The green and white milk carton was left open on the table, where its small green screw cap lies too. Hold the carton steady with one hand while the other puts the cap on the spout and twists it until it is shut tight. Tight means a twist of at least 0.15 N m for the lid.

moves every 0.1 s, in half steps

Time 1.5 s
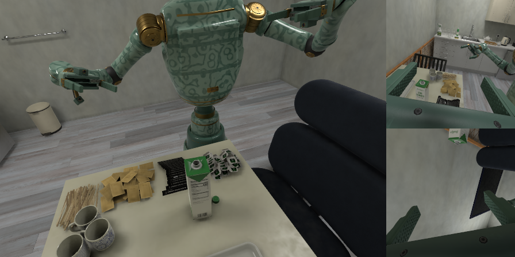C534 R420556394583510445547539579110e391577489 L561517412407510465466508594110e633558483

R500500500500500500460
R508502483499500506460 L499504494501500496500
R519504453497502519460 L498510486503502491500
R535508422495504531474 L496518474504504485500
R550512400494506539500 L495524466507504481500
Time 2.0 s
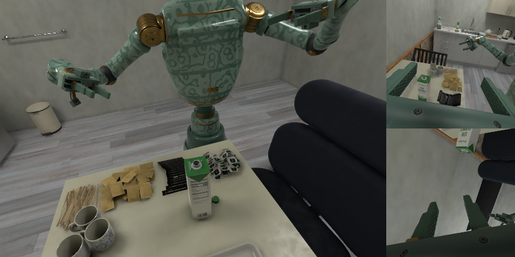C534 R424558384581520444542546578044e387573481 L561520409407517467468508594110e632555480

R561514394495504545500 L494526462507502479500
R568514397495502549500 L494528462507504477500
R559512418496502543500 L498522470505504481500
R541510449496500529500 L499514480504502487500
R530506471497500521500 L499508490503500491500
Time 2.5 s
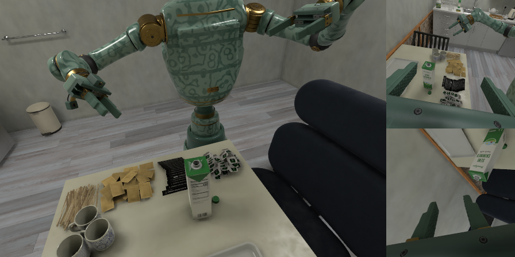C534 R441562360567547443521562576044e380554459 L559526400411535472473508596110e630548472

R529506476499500518500 L497506492503500491500
R531506475498498516500 L498508488503500491500
R530508473498498516500 L500510486501500492500
R525510476500500516500 L501508490501502494500
R520508483500500516500 L499506492503502493500
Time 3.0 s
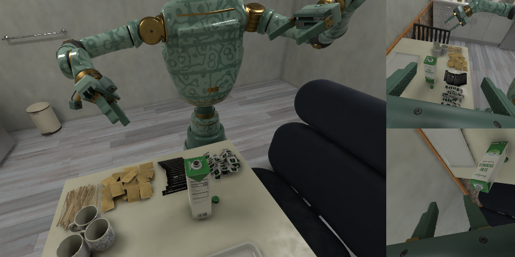C534 R448565353559557443509565575044e379537448 L559529397413542474474507596110e629545468

R522508485500498516500e519530467 L499506492503500493500
R526510484500498514500 L497506490501500494500
R528508484500498514500 L499506490501502494500
R526508486500498514500 L501506492501502494500
R526508486500498514500 L499506492501500494500
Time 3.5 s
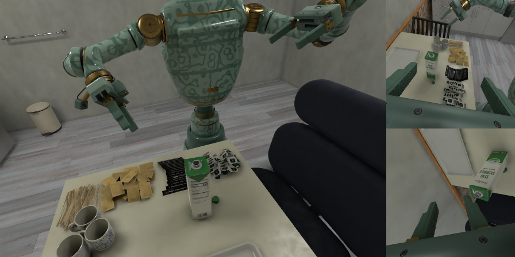C534 R456567349552565445498565576044e385545438 L559531394416547475476507597110e628542466

R534512485501498518500 L498508488503500493500
R562528483503494532500 L499516478504502487500
R592544482505490548500 L497524468507504481500
R608552492506486552500 L498526462507504479500
R609552510508484551500 L498526462507504477500
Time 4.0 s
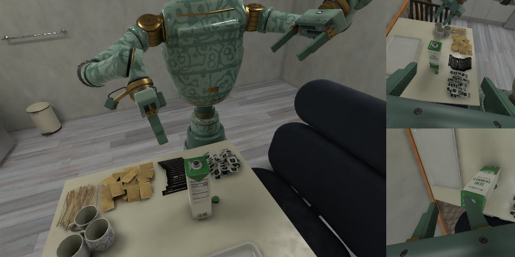C534 R478579346530583453467556576044e404550419 L558536386423561481480505598110e623536459

R603554529511484549500e599478429 L497524466507504477500
R600554544513484545500e598454435 L495524466507504477500
R595556557514484542500e601438443 L497526464507504479500
R586554564516484540500e604438454 L499524464507504479500
R579544567515486532500e604448466 L499522468507504479500
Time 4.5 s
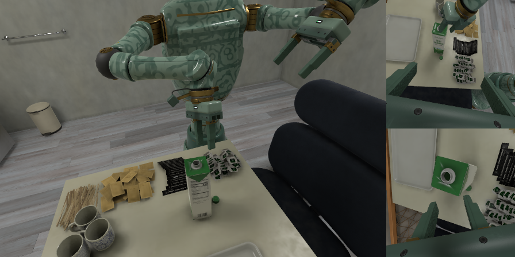C534 R504593360499594466438526574044e432538402 L557543376436576489485501599110e612526449

R572534562512488525500 L498518472505504481500
R560524548508494513500 L497514478504502485500
R547516531e548492497 L498510484502502490500
R527508516e524488498 L499504492501500494500
hold
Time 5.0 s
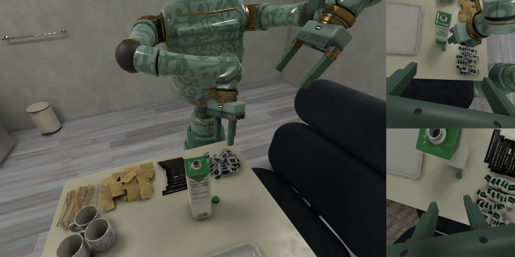C534 R516598369492595470434518573044e450533400 L557546371444583493487499599110e602520443

hold
hold
hold
L500500502
hold
L500498502
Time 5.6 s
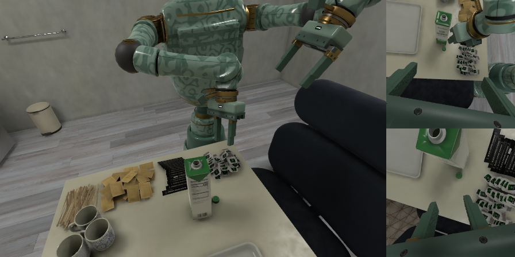C534 R516598369493595470434518573044e450533400 L557546371444583493486500599110e603521443

hold
L498498502
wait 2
R500504500 L500504502
R500514500e501502496 L500514500e504510499
R500528500e501508492 L500528500e508522497
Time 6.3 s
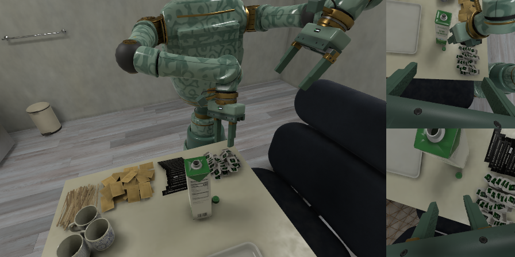C534 R516600369493595470434518573044e450534399 L557549371444583493486500599110e603522443

R500542500e502518490 L500542498e514534496
R500550500e502526490 L500550498e516542496
R500550502e502530490 L500548500e516542496
R500542502e501530490 L500540502e514540496
R498534502e501528490 L500534502e512536496
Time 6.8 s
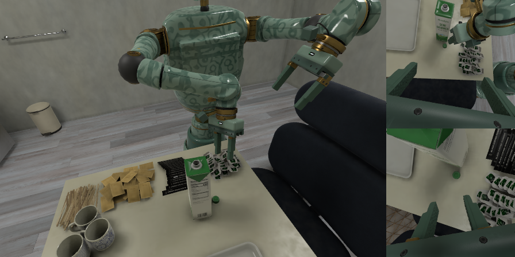C534 R516613369493595470434518573044e451541397 L557562371444583493486500599110e607533442

R498532500e499526490 L500532502e512532496
R500532500502500500500e501526490 L500532502e511532494
R500532500e501526490 L500534500e511534494
R500532502e500526488 L500532500e511534494
R500536502e500530488 L498534502e513538494
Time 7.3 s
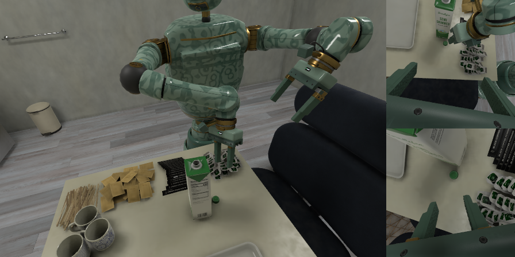C534 R516623369493595471434517573044e451548394 L557571371444583493486500599110e611542441

R500536502e500530488 L500536502e513538494
R500534500e500528488 L500534502e513536494
R500532500e500526488 L498532502e513536494
R498532502e502524488 L498530502e513536494
R498524502498500500500e500518488 L499524504e513530494
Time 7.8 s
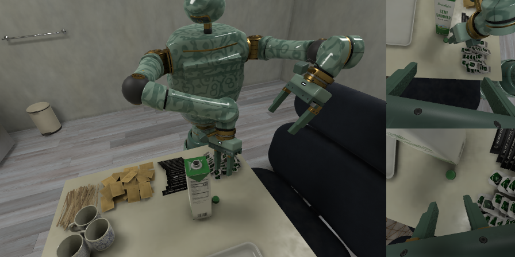C534 R516632369493595471434517573044e451556390 L557581371444583493486500599110e615552440

R500510502e501508490 Le512518496
Re501498496
hold
hold
hold
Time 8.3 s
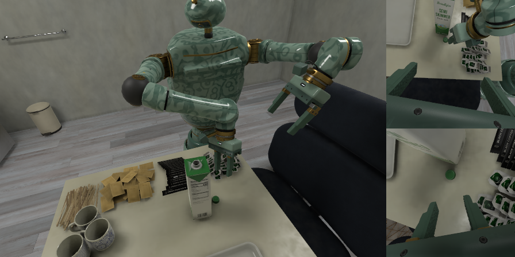C534 R516633369493595470434518573044e451557389 L557581371444583493486500599110e616554439

hold
R495516491499500510500
R487534480497500523500
R484544474498502529500 L500500502
R482548472498502529500
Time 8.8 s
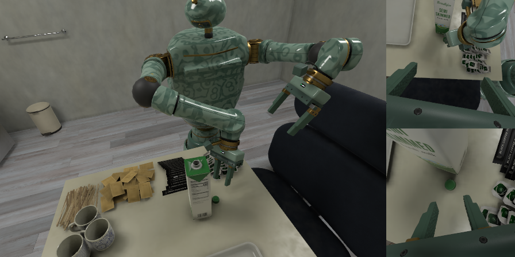C534 R513640364477592469432507573044e459558389 L557581371444583493486500599110e616554439

R480550473498502525500
R478552473497502521500
R481548479
R485540484
R488528490500500500500
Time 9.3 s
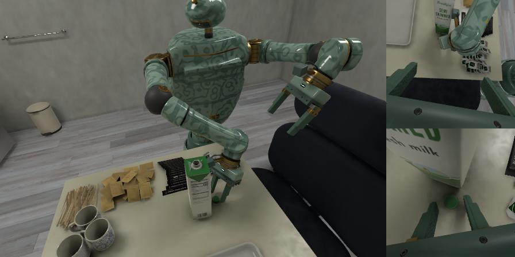C534 R509652358466588468432500574044e466566390 L557581371444583493486500599110e616554439

R493516495
R498506498
hold
hold
R500500502500500500491
hold
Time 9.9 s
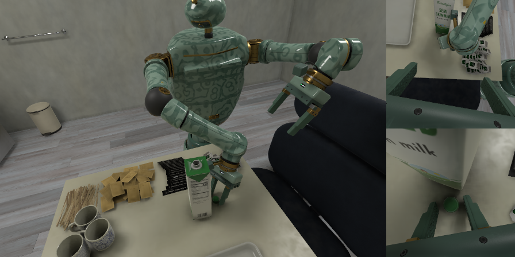C534 R508655358466588468432500573040e466568390 L557581371444583493486500599110e616554439

hold
hold
R498498500500500500487
hold
hold
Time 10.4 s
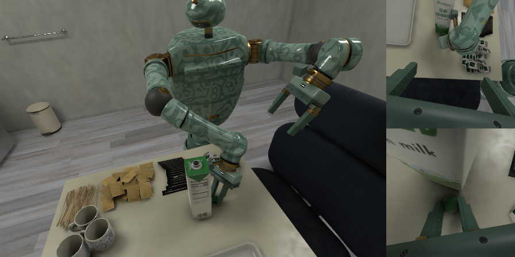C534 R508655358466588469432500573027e466568390 L557581371444583493486500599110e616554439

hold
R500500502500500500495
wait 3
R510498513
R524496527
R534496541
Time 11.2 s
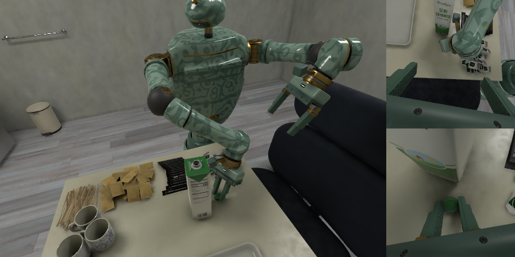C534 R511655361465588469432500573027e468568390 L557581371444583493486500599110e616554439

R539498547
R532498540
R524500529
R515500516
R505500507500500500516
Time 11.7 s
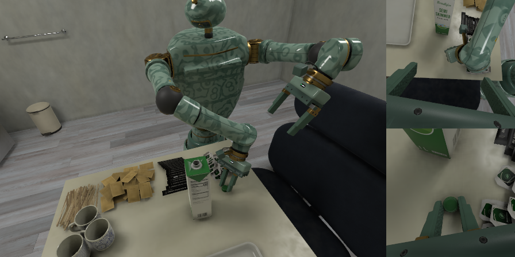C534 R518655369465588469432500573029e475568392 L557581371444583493486500599110e616554439

hold
hold
hold
R500500502500500498500
R500498502507500491500
R500496500516500484500
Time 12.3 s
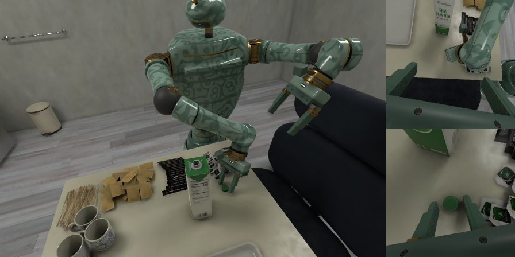C534 R518654370469591472432500573043e473568391 L557581371444583493486500599110e616554439

R500496500521500477500
R498498502524500472500
R500498502526498472500
R500498502524498472500
R500500502521500477500
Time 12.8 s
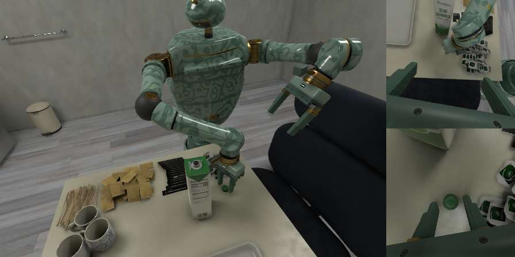C534 R518654370494600494432500573043e458571389 L557581371444583493486500599110e616554439

R500500502517500481500
R500500502508500489500
R500498500
hold
hold
R498506500502500502500
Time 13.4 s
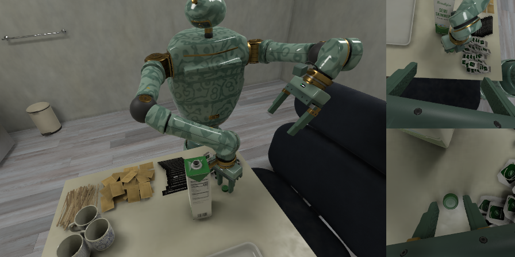C534 R518654370500600499432501573043e453573390 L557581371444583493486500599110e616554439

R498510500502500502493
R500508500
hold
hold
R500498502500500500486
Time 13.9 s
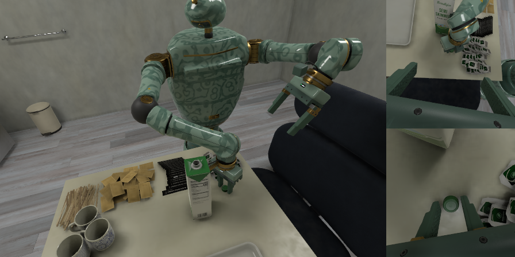C534 R518656370500600500432500573036e454574390 L557581371444583493486500599110e616554439

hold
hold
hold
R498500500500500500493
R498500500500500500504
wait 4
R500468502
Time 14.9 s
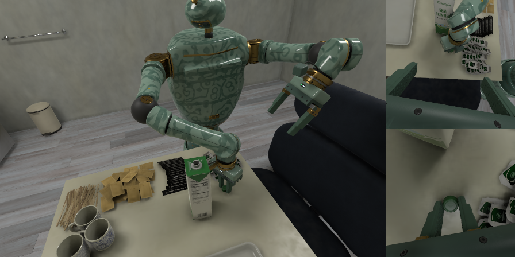C534 R518655370500600501432499573027e454574390 L557581371444583493486500599110e616554439

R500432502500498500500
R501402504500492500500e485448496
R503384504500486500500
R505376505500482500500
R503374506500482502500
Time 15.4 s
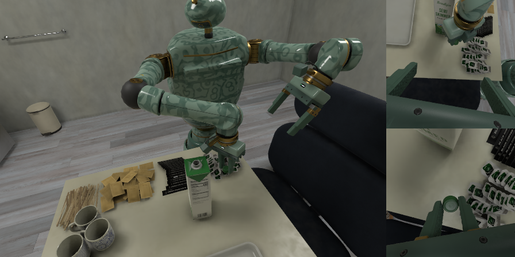C534 R519626370500600500424500565027e450559389 L557581371444583493487499599110e616554439

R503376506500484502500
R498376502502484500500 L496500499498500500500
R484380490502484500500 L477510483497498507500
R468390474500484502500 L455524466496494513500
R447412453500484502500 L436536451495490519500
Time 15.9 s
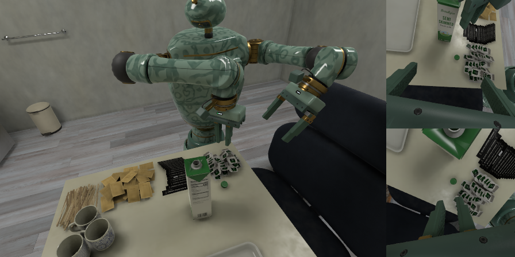C534 R515594366500600500415500553021e447540393 L551585366439579489484501599110e613558437

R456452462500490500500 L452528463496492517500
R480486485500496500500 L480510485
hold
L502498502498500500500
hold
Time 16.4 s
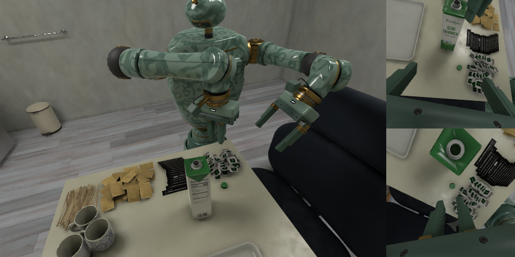C534 R510591362500600500413500550021e445536394 L546588362435575487481501598110e610562435

R498500500500500500522
R502514512500496500500
R506538529500492500500 L500498502
R512568539500488500500
R514592542500484500500
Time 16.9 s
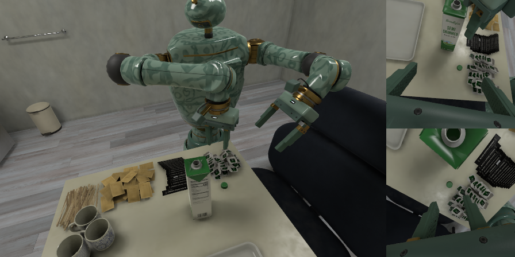C534 R512602369500600500410500544043e443540393 L546588362435575487481501598110e610562434

R517608536500482500500
R518614526500480498500
R518616513500482498500
R519616503500486500500
R516598500500490500500
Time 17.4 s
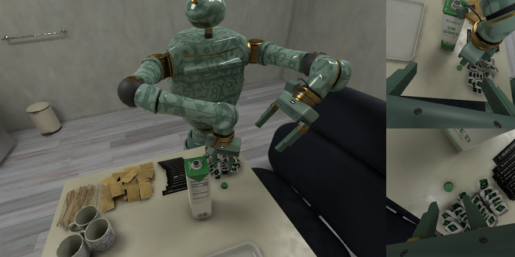C534 R516631373500600501405500530043e448557389 L546588362435575487481501598110e610562434

R512572500
R506542501
hold
hold
hold
hold
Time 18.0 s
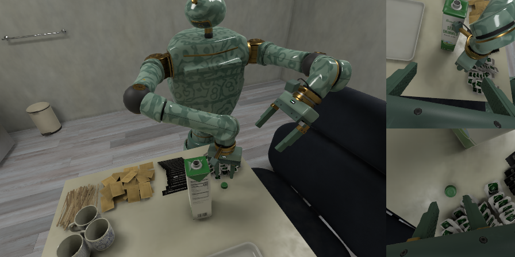C534 R518641373500600500404500528043e450564389 L546588362435575487481501598110e610562434

hold
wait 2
R500522500
R500548500498500500500
R500558500
R500554500
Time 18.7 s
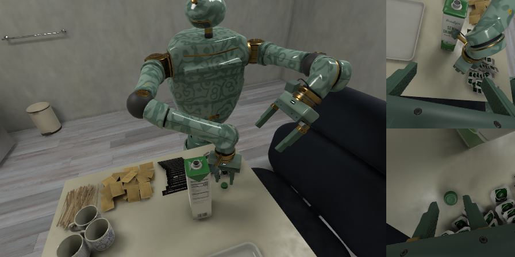C534 R518651373500600500404500528043e452569389 L546588362435575487481501598110e610562434

R500536502
R500518502
R500506500
hold
hold
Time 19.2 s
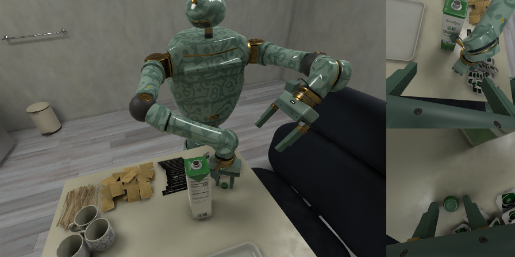C534 R518655373500600500404500528043e453572389 L546588362435575487481501598110e610562434

R500498502500500500493
R500500502
hold
hold
R498498500500500500486
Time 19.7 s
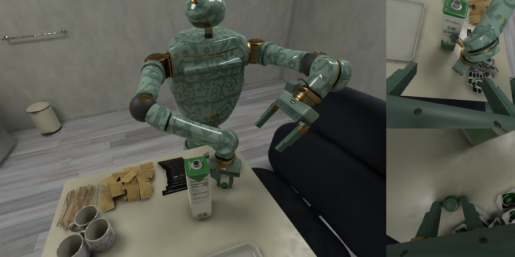C534 R518655373500600500404500528026e453572389 L546588362435575487481501598110e610562434

hold
hold
hold
R500500502500500500493
R500500502500500500504
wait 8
R500470502
R498438500
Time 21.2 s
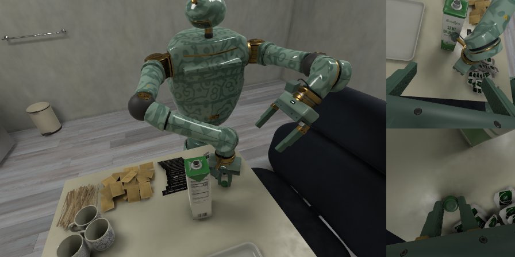C534 R518651373500600500404500528027e452571389 L546588362435575487481501598110e610562434

R496410499
R493392497
R491384493500502500500
R489386492500504500500
R486386490500506500500
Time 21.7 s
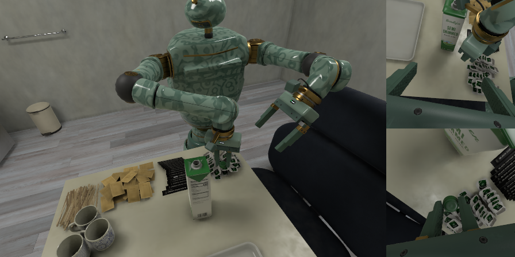C534 R516622371501600499405501530027e447554390 L546588362435575487481501598110e610562434

R484384488500508502500 L496500499
R479390481500508502500 L480512487499498506500
R470394472500508500500 L460528474496494513500
R455408458502508500500 L438542463495492519500
R445422445500508502500 L425552457493490523500
